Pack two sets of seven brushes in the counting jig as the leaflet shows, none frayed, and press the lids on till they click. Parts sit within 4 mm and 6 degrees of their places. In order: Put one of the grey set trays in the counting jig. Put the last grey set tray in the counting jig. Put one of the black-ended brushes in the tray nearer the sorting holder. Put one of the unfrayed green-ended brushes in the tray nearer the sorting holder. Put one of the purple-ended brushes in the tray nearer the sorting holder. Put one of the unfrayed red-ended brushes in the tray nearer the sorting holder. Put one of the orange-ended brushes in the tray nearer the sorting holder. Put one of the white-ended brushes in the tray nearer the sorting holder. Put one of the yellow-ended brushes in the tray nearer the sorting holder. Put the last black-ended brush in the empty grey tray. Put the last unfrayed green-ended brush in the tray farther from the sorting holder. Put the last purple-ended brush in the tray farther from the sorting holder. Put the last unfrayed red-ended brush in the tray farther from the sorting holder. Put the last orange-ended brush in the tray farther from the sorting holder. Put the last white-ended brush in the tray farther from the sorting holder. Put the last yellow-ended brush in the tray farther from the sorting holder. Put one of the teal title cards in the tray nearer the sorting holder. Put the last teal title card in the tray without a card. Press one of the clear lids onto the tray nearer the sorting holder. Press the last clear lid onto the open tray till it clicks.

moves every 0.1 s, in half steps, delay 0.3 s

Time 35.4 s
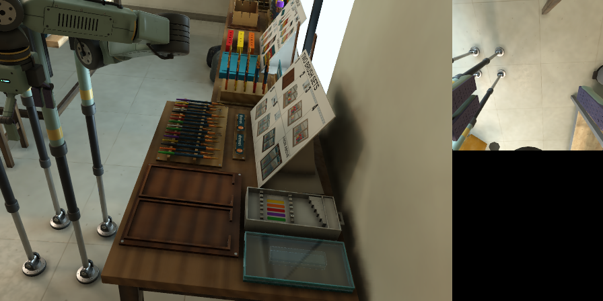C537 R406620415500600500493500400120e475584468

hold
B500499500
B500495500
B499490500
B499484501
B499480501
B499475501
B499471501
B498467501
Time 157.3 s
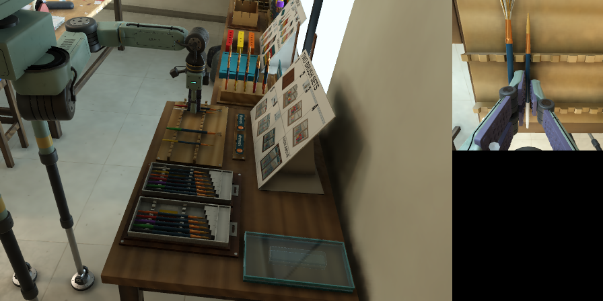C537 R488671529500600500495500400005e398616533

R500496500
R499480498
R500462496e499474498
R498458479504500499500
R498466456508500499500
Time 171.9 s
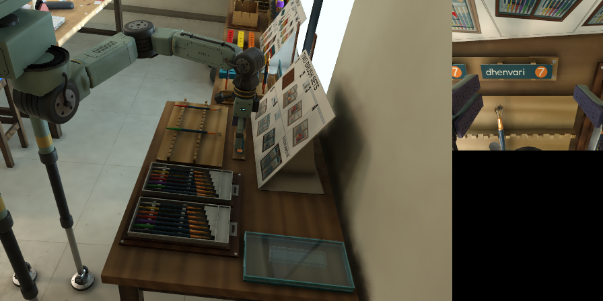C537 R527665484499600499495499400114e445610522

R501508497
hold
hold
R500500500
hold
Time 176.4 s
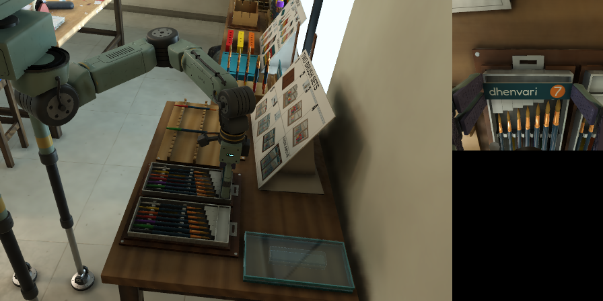C537 R517669435500600500495500400106e465609508

R500502500500500500508
hold
hold
hold
hold
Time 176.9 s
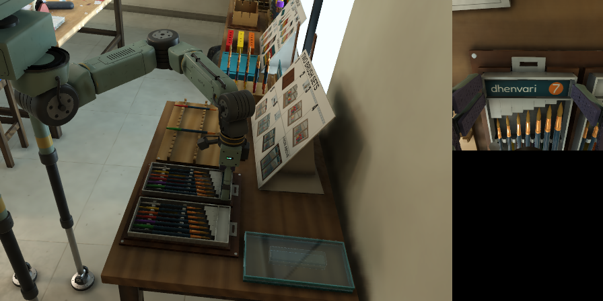C537 R517671435500600500495500400112e465611508

R501482502
R501466508
R505466530e482482514
R507480557e469488525
R512490585e454496537
R515496604e449504539
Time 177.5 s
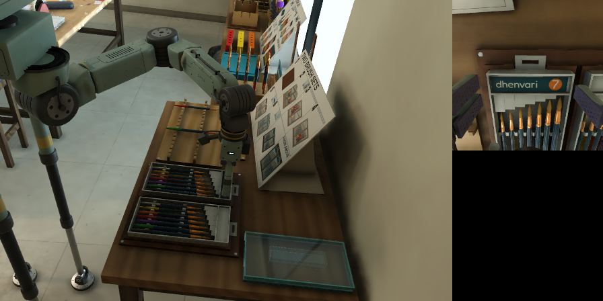C537 R518667436500600500495500400114e465609508

R517500614e443508542
R517500614e449510535
R516498612e453504529
R516498612e456506526
R516500616e459506522
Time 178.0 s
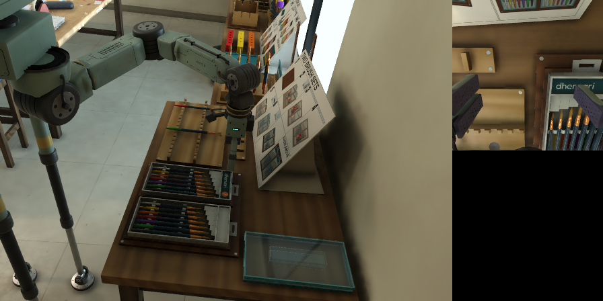C537 R521665460500600499495499400114e453609517

R517500616e468506517
R517500614e475500512
R516498612e480500510
R517498614e483498507
R516500606
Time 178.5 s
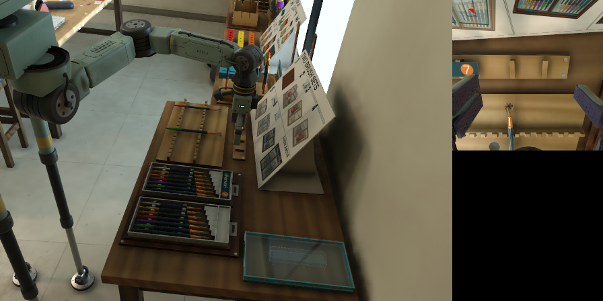C537 R526665490500600499495499400114e443610524

R514508585
R511516567
R506522536502502499500
R503524512
R502518499
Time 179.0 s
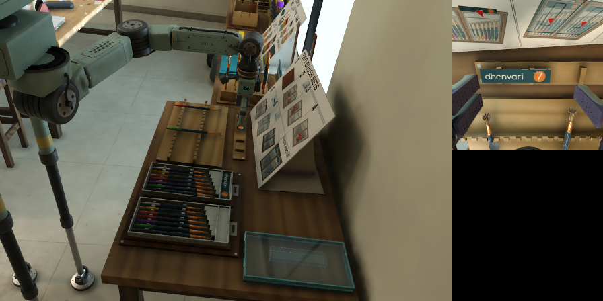C537 R529665516499600499495499400114e440611525

R502508499
R500502500
hold
hold
hold
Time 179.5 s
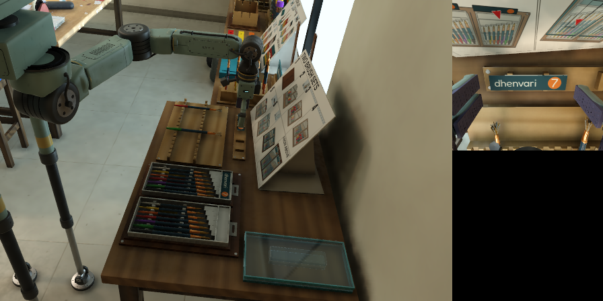C537 R530670519500600500494500400114e440614525

R502514499500498500500
R504526499
R504526499e502506499
R502516499
R500508500
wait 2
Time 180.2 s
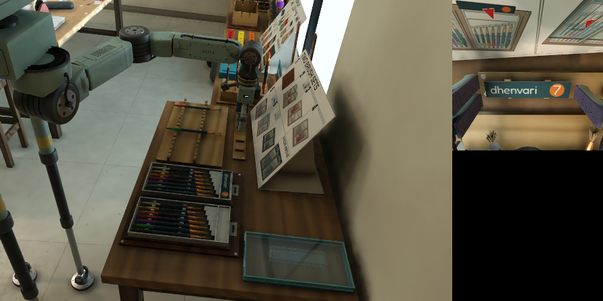C537 R530674519500600500495500400114e440616525

R500500500500500500488
hold
hold
hold
hold
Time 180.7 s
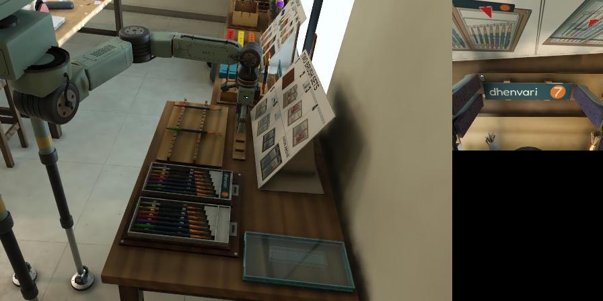C537 R530675519500600500495500400111e440616525

hold
R500496500
R500480500
R499462496
R497456482
R495464459
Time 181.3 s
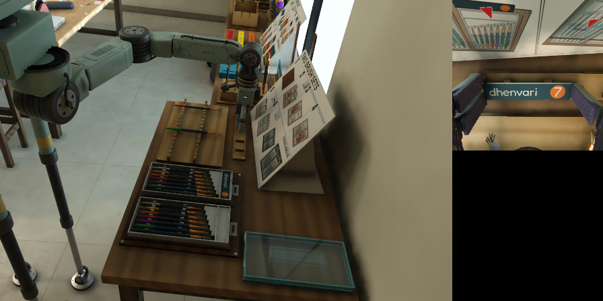C537 R530674519500600500495500400106e440616525

R491480428e499484498
R491494405e505486496
R488500393
R488500387
R486500383e523498489
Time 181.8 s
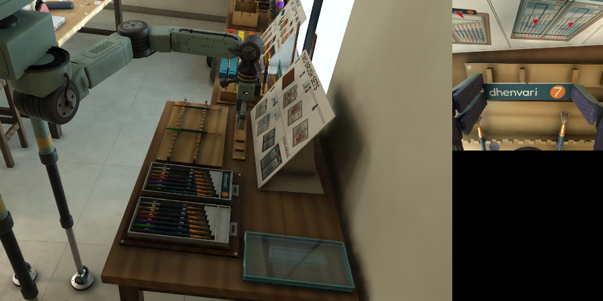C537 R529666508500600500495500400106e440612525

R487500385e530492484
R486500387e535492480
R485500386e537498479
R487498389e542498475
R487498385e550494468
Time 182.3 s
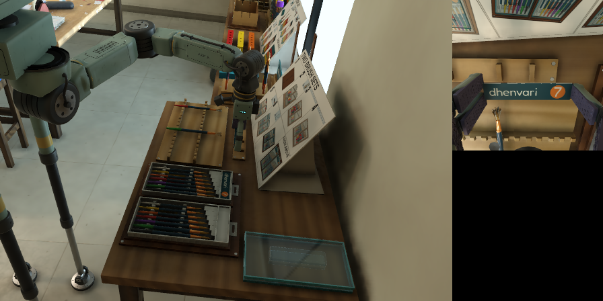C537 R526666479500600501495501400106e445610522

R488500387e554494462
R488500387e553496460
R487500385e555496455
R486500387e554494451
R487500389e555492444
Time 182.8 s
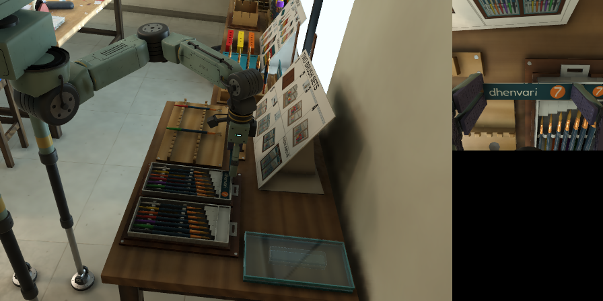C537 R522666449500600501496500400106e457609515

R487500389
R487500385
R487500391e553498428
R489502406e542494436
R491504422
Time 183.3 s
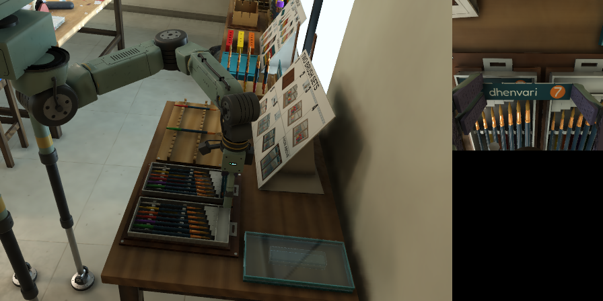C537 R518666420500600501495500400106e472607500

R494510451
R497516475
R500514494
hold
R500502500
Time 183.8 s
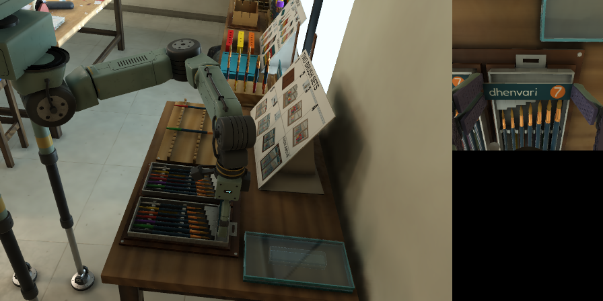C537 R516667400500600500495500400106e483607484

hold
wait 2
R501508502
R503514501
R500514500
R500508500500500500510
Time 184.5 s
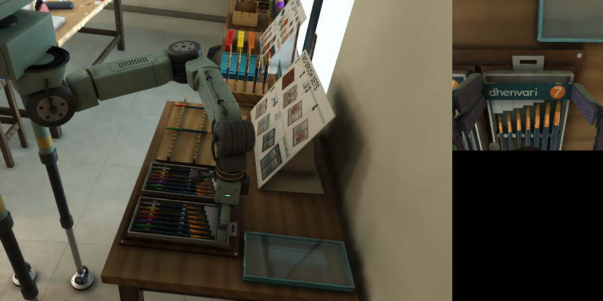C537 R516669400500600500495500400106e483608484

R500502500500500500508
hold
hold
hold
hold
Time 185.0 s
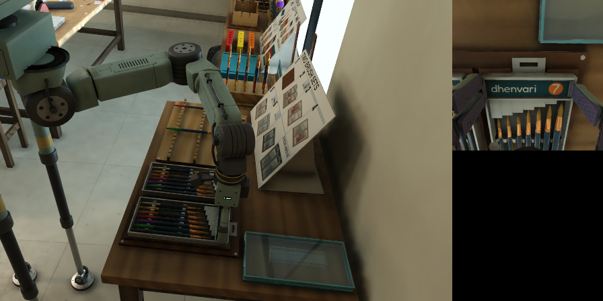C537 R516671400500600500495500400113e483609484

R502484499
R507466497500500500460
R525464488500500500460e505476481
R546474475500500500460e515482462
R572484463500500500460
R590486456500500500460
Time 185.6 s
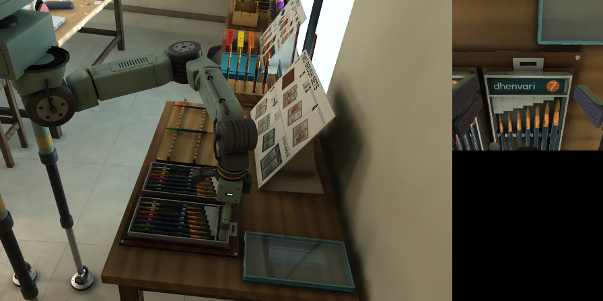C537 R517667399500600500495500400112e483608484

R599488452501500497460
R599488450501500497460e526502408
R597488451499500498468e521498401
R598490453e517500395
R583494461e510504404
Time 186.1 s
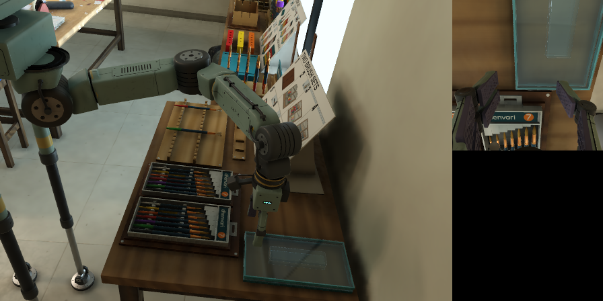C537 R538662389499600500495500400071e489607468

R565500468
R540508482
R519516493
R508514499
hold
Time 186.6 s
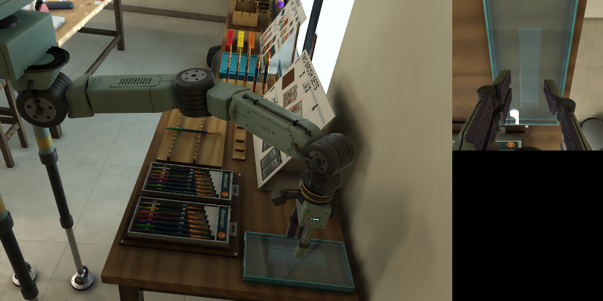C537 R558661379499600500495500400044e493608442

hold
hold
hold
R498516501
R498528501
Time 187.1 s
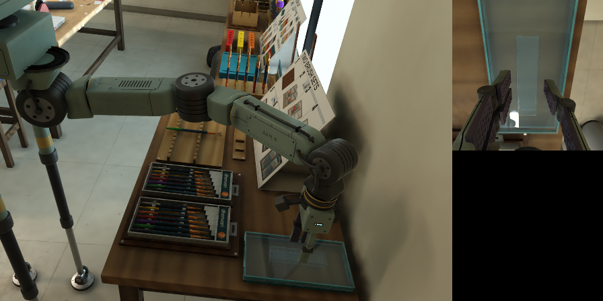C537 R560663378500600500495500400044e493609439

R498530501
R498520501
R498512501
R500508500
hold
hold
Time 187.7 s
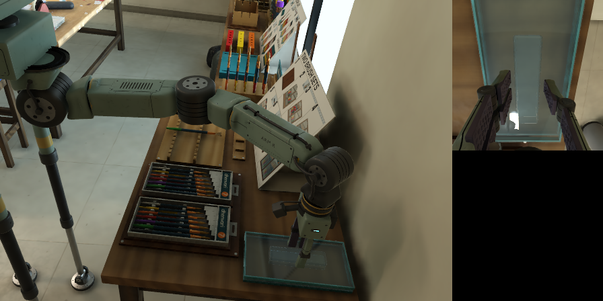C537 R559668378500600500495500400044e494612440

R500498500500500500460
R500500500500500500460
R500500500500500500460
R500500500500500500460
hold
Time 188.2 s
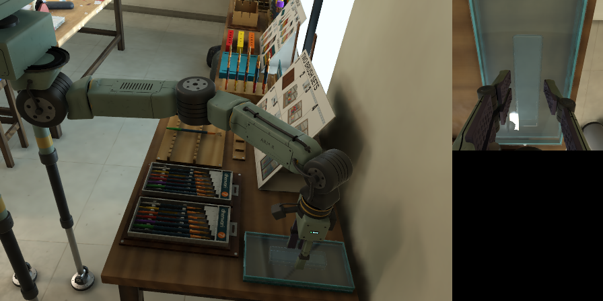C537 R559669378500600500495500400044e494612440

hold
hold
hold
R500496500
R500480500
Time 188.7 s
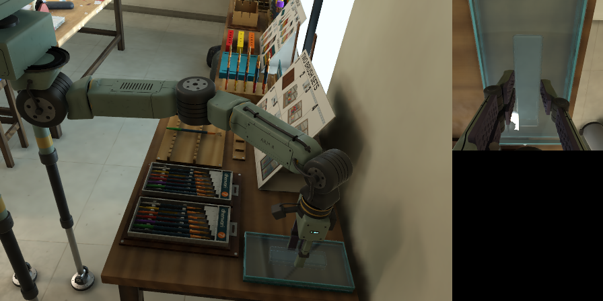C537 R559669378500600500495500400033e494612440

R496462501
R485456510e498470518
R468464521
R441480536
R419492547
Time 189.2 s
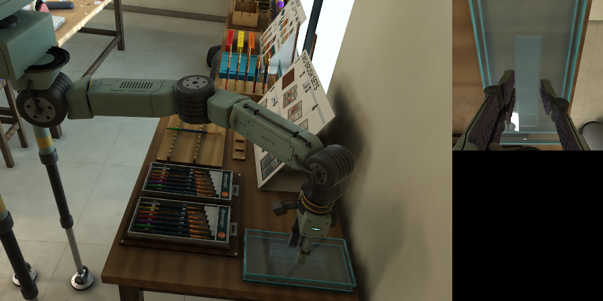C537 R559665378500600500495500400033e493611440

R408500556e479486611
R406500556
R404500557
R404500557
R404500557e464496583
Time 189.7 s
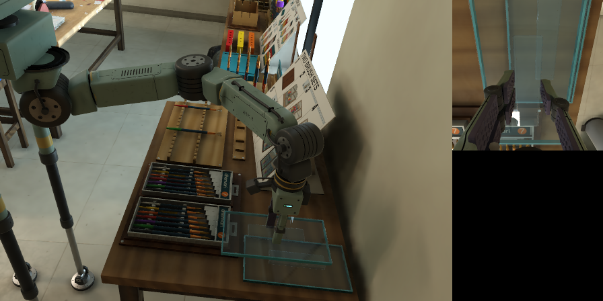C537 R544660388502600500495500400033e491606462

R402500558e457488581
R402500558
R403500560
R410500566
R417500573e438500576
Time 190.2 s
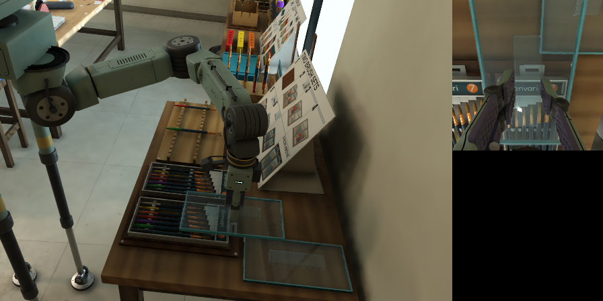C537 R519660403501600500495500400033e481604485

R435500586e427500578
R451500594
R469502585
R480506570
R489512543
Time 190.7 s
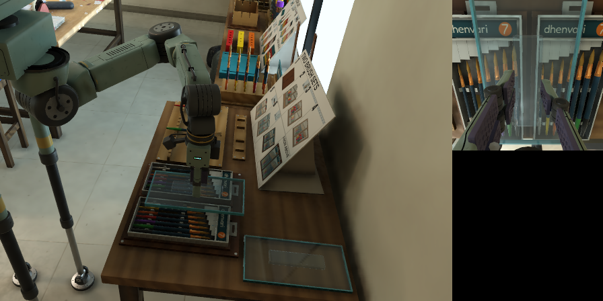C537 R497660421501600500495500400033e466603506

R495516519
R500514504
R501508502
hold
hold
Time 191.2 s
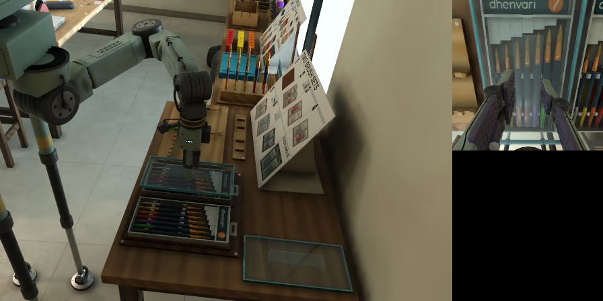C537 R492662436500600500495500400033e453607517

hold
R502512499
R501522497
R501524497e501506502
R500520500
R500516500
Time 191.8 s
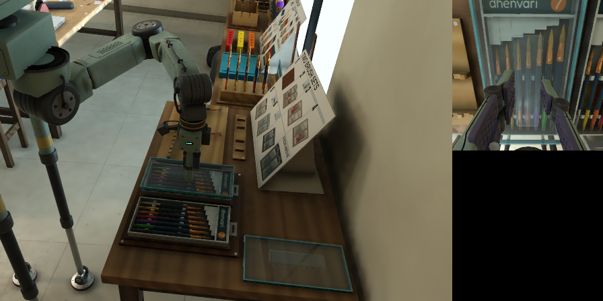C537 R492664436500600500495500400033e453608517

R500522500
R500524500
hold
R501524502
hold
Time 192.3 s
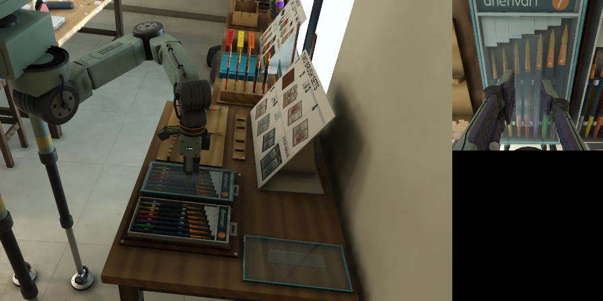C537 R492667436500600500495500400033e454609517

hold
R500516500
R500508500
R500504500
R500502500
R500500500
R500500500500500500511
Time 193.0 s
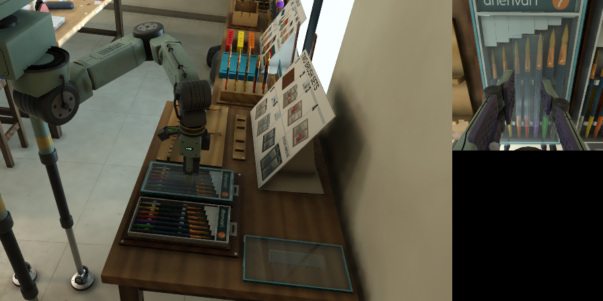C537 R492667436500600500495500400033e454609517

hold
hold
hold
hold
hold
R500482500
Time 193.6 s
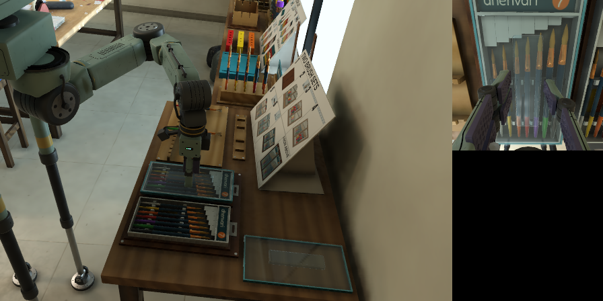C537 R492667436500600500495500400044e454609517

R504464499
R516460487
R532472472
R553486455e553482455
R570496442e565486442
R581500432e574492430
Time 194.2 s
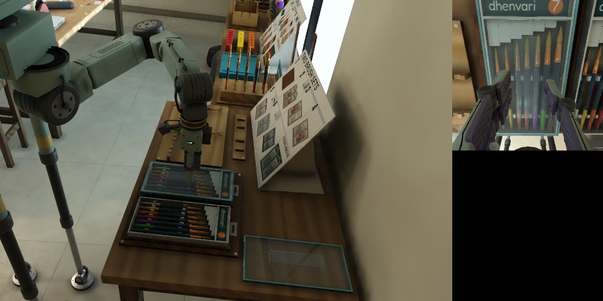C537 R494662435500600500496500400044e454607516

R584500428e571498425
R582500429e564498423
R584500428
R585502428
R584502428
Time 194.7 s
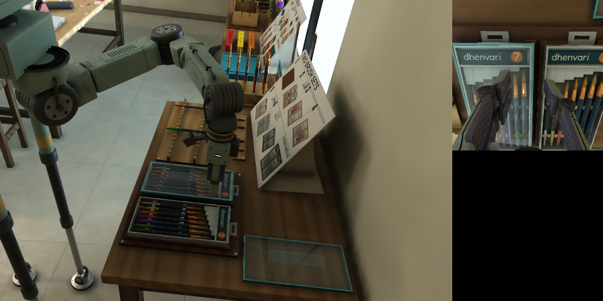C537 R511660420499600500495500400044e471604500

R583502431e546504409
R585500428e540502405
R585500428e534502401
R584502428e528506397
R583502431e523508390
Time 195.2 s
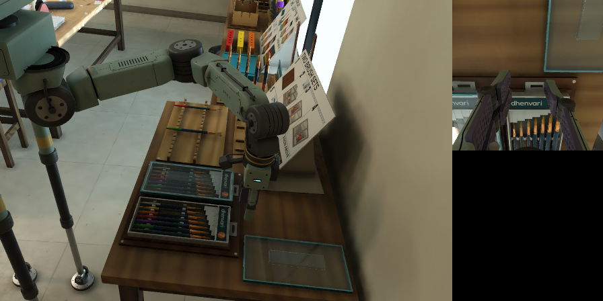C537 R533660401499600500495500400044e486605478

R576504436e515508391
R560518451
R541532467
R524534484
R510524494
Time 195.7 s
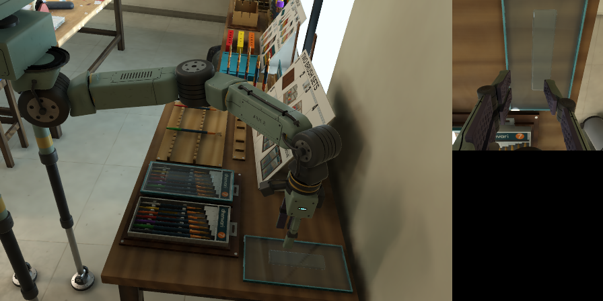C537 R554660383499600500495500400044e493607449

R504514499
R500508500
hold
hold
hold
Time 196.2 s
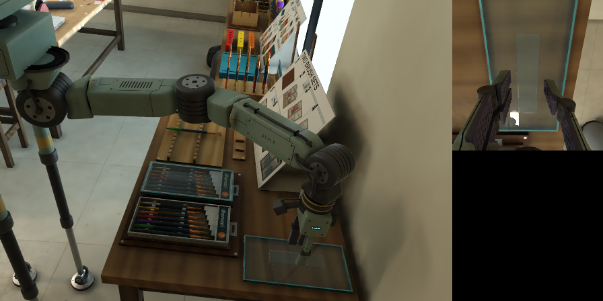C537 R559666378500600500495500400044e493611440

R500514500
R500528500
R500530500
R502522499
R500512500
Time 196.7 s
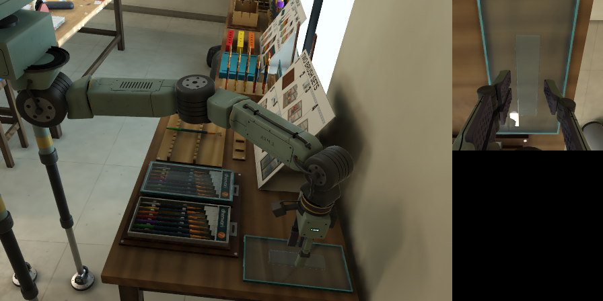C537 R559668378500600500495500400044e494611440

R500506500
hold
R500500500
R500500500500500500460
R500500500500500500460
R500500500500500500460
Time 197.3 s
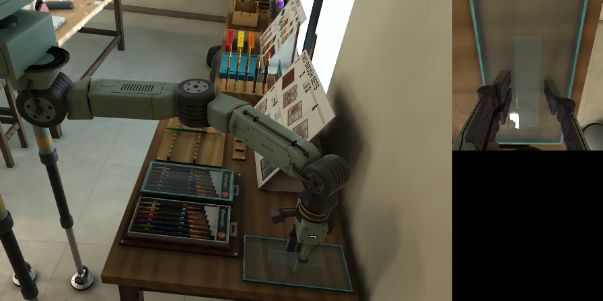C537 R559672379500600500495500400044e494614441

R500500500500500500463
hold
hold
hold
hold
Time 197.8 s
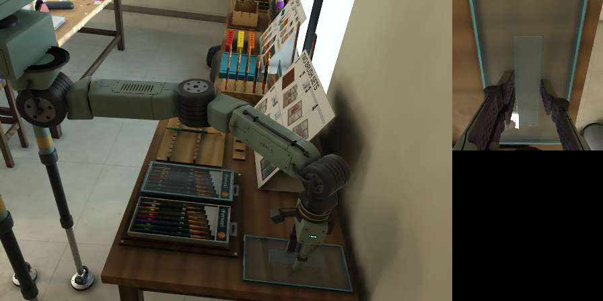C537 R559672378500600500495500400033e494614441

R500490500
R500472500
R498452501
R490442502e496466506
R473452508e496466527
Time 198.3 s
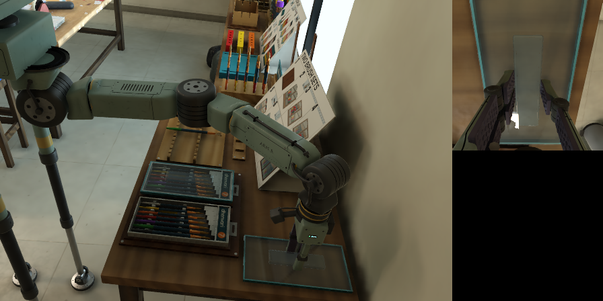C537 R559672379500600500495500400033e494614441

R449472518e496476560
R424490526e492486585
R407498530e487488593
R399500533
R397498534
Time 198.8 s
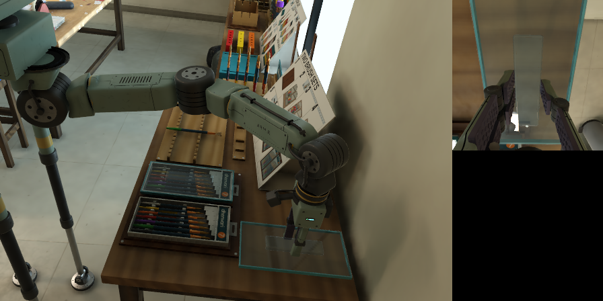C537 R554661380501600500495500400033e493607447

R397500534
R393500534e476492570
R395500533e474488564
R397500532e473488558
R399502533
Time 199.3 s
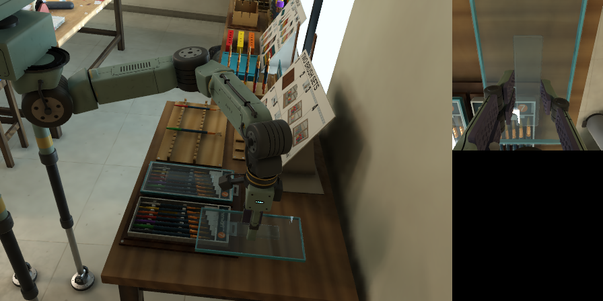C537 R529660388501600500495500400033e488605470

R397502534
R410502529
R425504523e480496531
R450510515
R473514508
